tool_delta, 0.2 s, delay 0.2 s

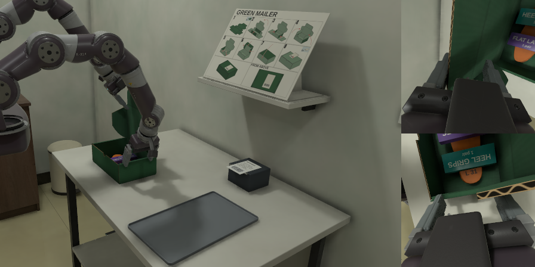R -205 543 1212, -29 88 37, 79 1 61, 93. L -263 373 1419, 55 80 25, -64 59 -49, 62. Base. Camera 632, 2 33 94, 100 -5 0

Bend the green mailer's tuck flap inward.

R494499511500498501501 L523513502518506502452 B500500500
